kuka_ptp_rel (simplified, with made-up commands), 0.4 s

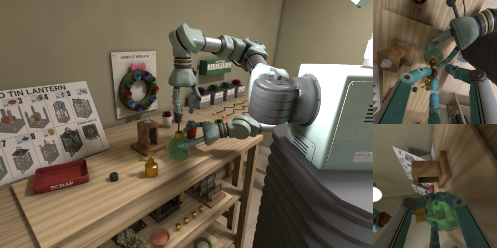R joints 57 -18 -91 78 -147 18 46, 321 438 76, -1 98 -21, -50 -19 -85, 49, tips 0 -8 147, 9 3 147, -69 39 148. L joints 102 -10 74 127 29 120 112, 286 436 203, 0 0 -100, 6 -100 0, 27, tips 0 32 147, 13 -9 149, -13 -10 148. Torso joints 349. Base. Camera -471 429 450, 93 -1 -37, 0 -100 2

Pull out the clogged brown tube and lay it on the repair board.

R: PTP_REL {A1 0.05, A2 -0.14, A3 -0.08, A4 -0.22, A5 0.11, A6 -0.08, A7 0.00}
R: GRIP(33.8)
L: PTP_REL {A1 8.87, A2 14.84, A3 2.75, A4 -13.58, A5 -7.10, A6 4.25, A7 1.83}
L: GRIP(11.6)
